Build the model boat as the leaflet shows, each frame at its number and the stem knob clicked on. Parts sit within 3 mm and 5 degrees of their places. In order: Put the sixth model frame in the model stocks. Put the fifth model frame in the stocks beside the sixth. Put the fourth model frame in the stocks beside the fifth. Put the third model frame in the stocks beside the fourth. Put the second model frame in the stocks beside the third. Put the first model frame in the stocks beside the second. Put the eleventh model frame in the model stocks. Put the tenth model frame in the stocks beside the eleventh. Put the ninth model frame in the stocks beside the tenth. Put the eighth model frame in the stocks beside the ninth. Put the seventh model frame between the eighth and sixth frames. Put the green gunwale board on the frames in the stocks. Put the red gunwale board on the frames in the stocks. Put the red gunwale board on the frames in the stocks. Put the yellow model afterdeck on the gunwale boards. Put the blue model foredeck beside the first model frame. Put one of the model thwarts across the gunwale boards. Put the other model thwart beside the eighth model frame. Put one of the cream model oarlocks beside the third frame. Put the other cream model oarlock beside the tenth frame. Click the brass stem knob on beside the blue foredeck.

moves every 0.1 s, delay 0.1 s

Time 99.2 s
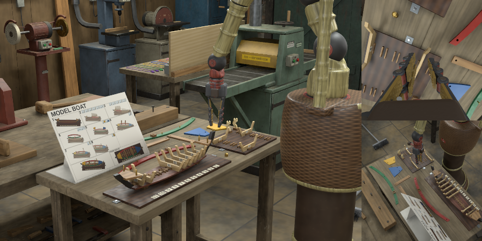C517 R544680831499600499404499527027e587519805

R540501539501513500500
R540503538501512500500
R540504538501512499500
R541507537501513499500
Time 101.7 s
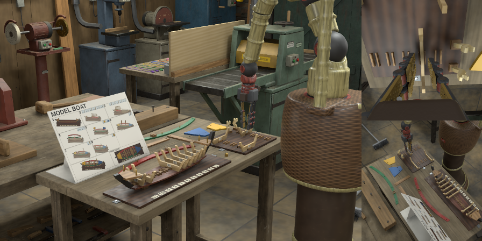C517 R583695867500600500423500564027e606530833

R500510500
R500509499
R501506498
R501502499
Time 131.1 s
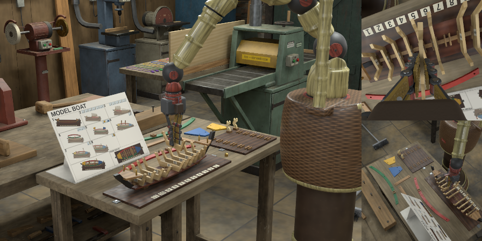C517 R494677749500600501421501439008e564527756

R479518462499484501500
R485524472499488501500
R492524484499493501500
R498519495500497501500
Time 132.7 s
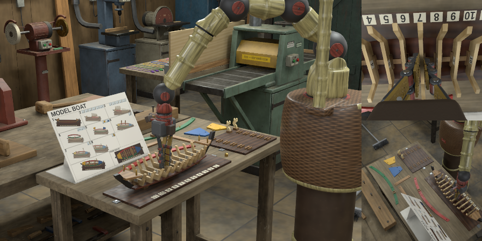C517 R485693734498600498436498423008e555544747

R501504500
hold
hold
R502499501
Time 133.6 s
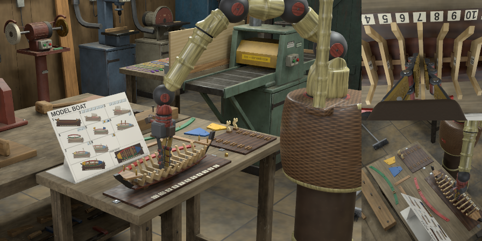C517 R485694734498600498436498423008e555545747

hold
hold
hold
R501494500
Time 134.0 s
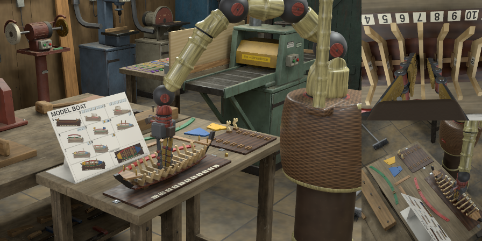C517 R485695733498600498436498423023e554545747

R501488500
R501480502500500500519
R502473505500501500500
R502472515500504500500
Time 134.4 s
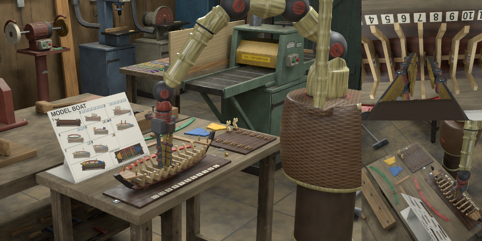C517 R485689734498600498436498423023e556542747

R503476530500509500500
R504482544499513500500
R504488551499515499500
R504494555500516499500
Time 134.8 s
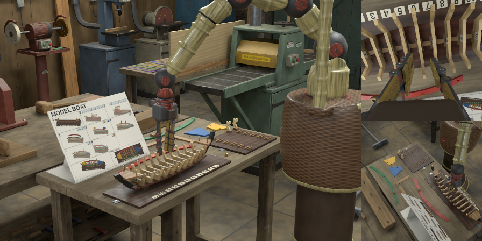C517 R486680748498600498426497433040e559534754

R504498555501517499500
R504499555501517500500
R504499555501516500500
R505501555500516500500
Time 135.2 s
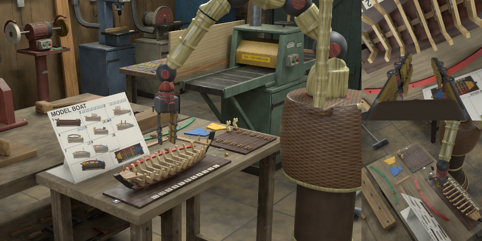C517 R487680772498600498411498454042e560532767

R505502555500517500500
R505503555501517499500
R504503555501516499500
R504504555501516500500
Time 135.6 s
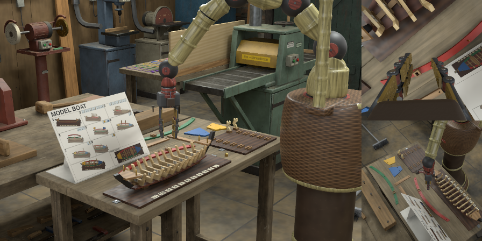C517 R489682796499600498403499477042e560534781

R504503555501517500500
R505503555501517500500
R504502555501516500500
R505504555501516500500
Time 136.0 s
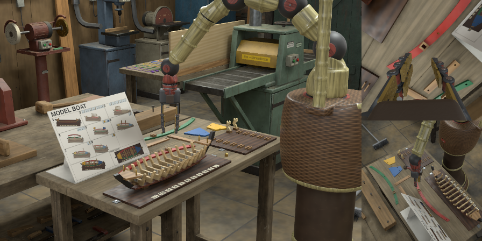C517 R490684820499600499400499502042e561539794

R504504555501517500500
R504504555501517500500
R504504555501516500500
R504505555501516500500
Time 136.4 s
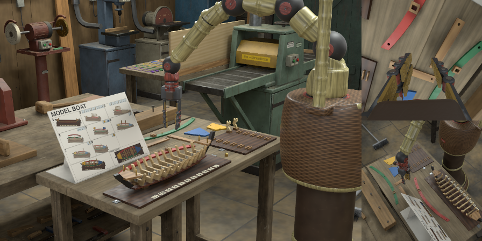C517 R492687844499600499404500526042e562545807

R505507554501516500500
R505509554501516500500
R504511553501516500500
R504515548501515501500
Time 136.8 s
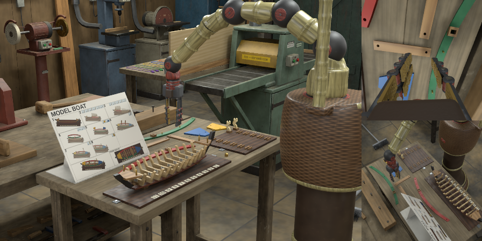C517 R493691868500600499413500549042e564555820

R503518539501512501500
R503518525501508500500
R502515510
R501509501
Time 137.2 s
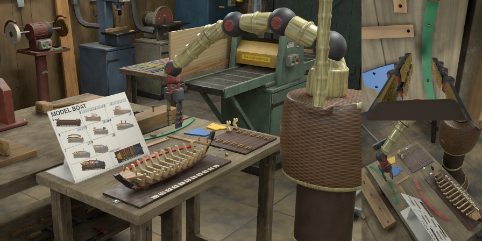C517 R494699883500600499421501562042e565570829

R501503499
hold
hold
hold
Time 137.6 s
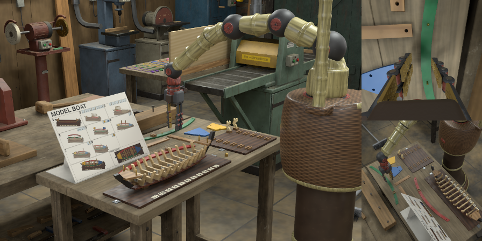C517 R494701883500600500421500562042e565572829

hold
R502498499
R503497498
hold
hold
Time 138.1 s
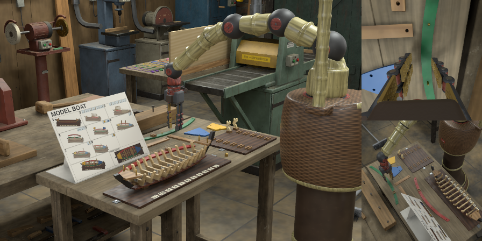C517 R494701883500600500421500562042e565572829

hold
hold
R498499500500501501500
R495500500500502501500
R494504500
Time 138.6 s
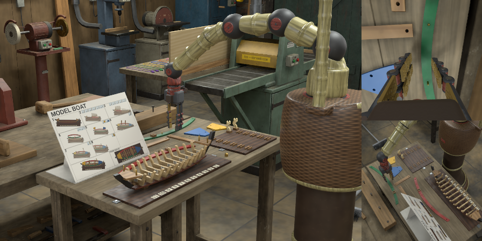C517 R494701883499600500422499562042e565572829

R495508501500501500500
R498509500
R500506500
R501502500
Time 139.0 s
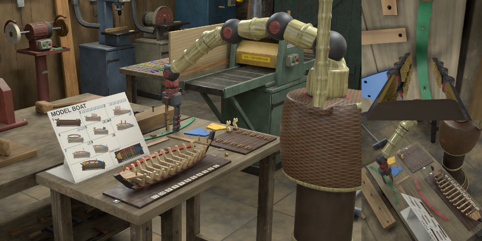C517 R491704883500600500423500563042e563578829

R502499500
hold
R502498499500501500472
hold
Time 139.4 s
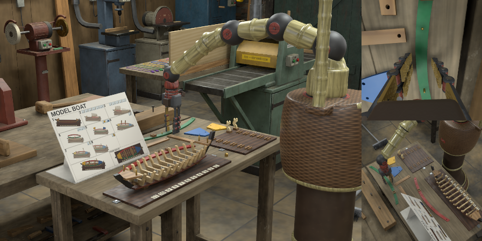C517 R491705883499600500423499563042e563579829

hold
hold
hold
R502498500
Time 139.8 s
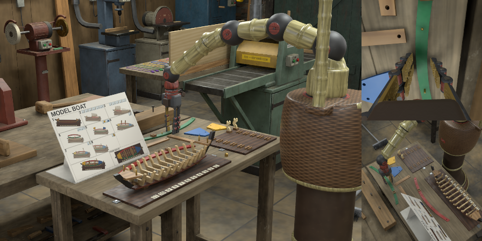C517 R491705883500600500423500564034e563579829

hold
hold
hold
hold
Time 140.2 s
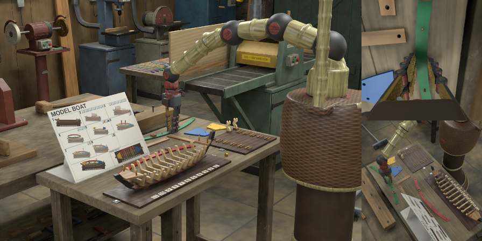C517 R491705883499600500423500564024e563579829

R502497500
R502492500
R502484499
R506473494
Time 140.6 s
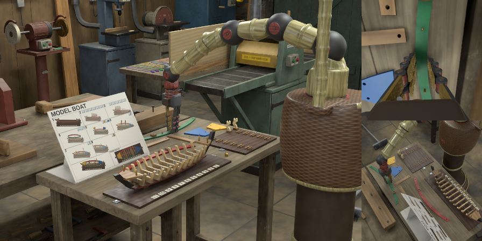C517 R491705883500600500423500564023e563578829

R512466487
R520465477
R527469467
R530474460
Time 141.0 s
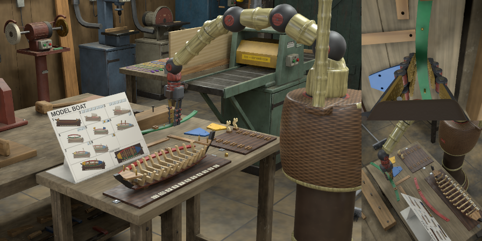C517 R495693878499600501423499564023e566561826

R529478458
R529482457
R528485455
R526486453
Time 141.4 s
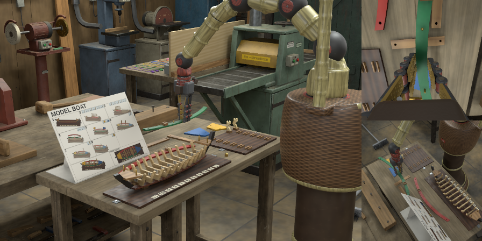C517 R507684860499600501423498564023e571540817

R525488452
R523488451
R521489450
R518490449499499500500
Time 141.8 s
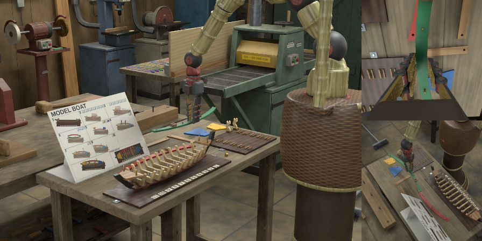C517 R517679839499600501423499564023e576527806

R515491448
R512490448
R510489448
R507489447
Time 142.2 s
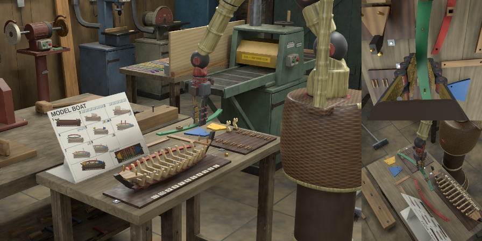C517 R523675817499600501423499564023e579519794

R504490447
R501490447
R499490446
R496490446
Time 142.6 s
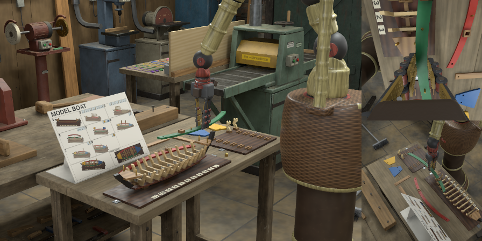C517 R525672794499600501423499564023e580513780

R493490447
R490490448
R487491448
R485492448
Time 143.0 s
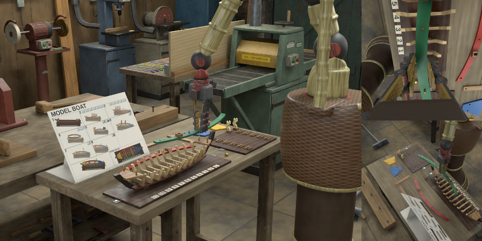C517 R522668771499600501423499564023e580511767

R483493449
R481496449
R479498450
R477503451
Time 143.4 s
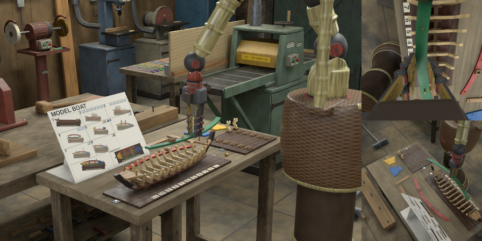C517 R515666749499600501423499564023e578513755

R477508455
R482516465
R488521477
R495520489
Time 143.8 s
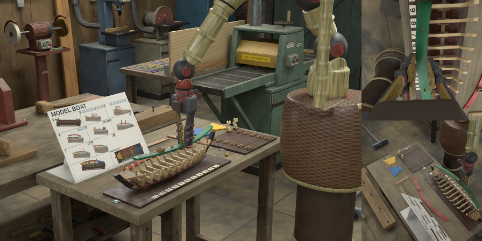C517 R505670730500600500423500563023e571520745

R499514497
R501506500
R501500500
hold
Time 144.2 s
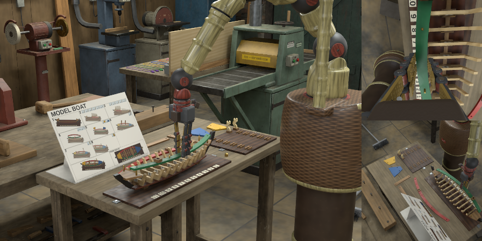C517 R503677727499600500423500563023e568525743

hold
R501499500
R501500500500501500500
R501502500
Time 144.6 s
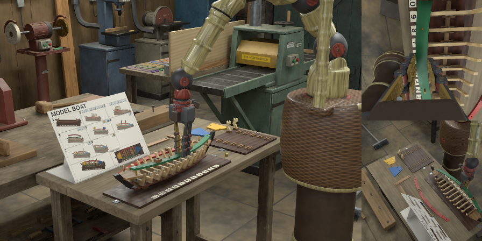C517 R503677727499600500423500563023e568526743

R501503500
R501504500
R501504500
R501504500
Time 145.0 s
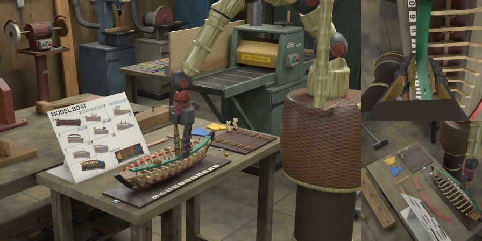C517 R503679727499600500423500564023e567527743

R502503500
R502503500
R502503500
R502504500500500500500
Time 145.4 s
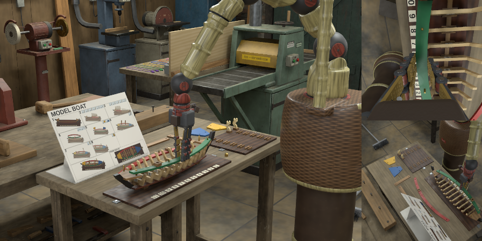C517 R503682727499600500423500564023e566529743

R501504500
R501503500
hold
R502498500
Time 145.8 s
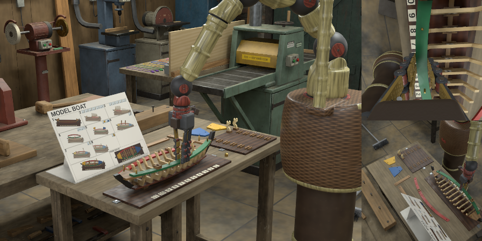C517 R503684727500600500423500564023e565530742

hold
hold
hold
hold
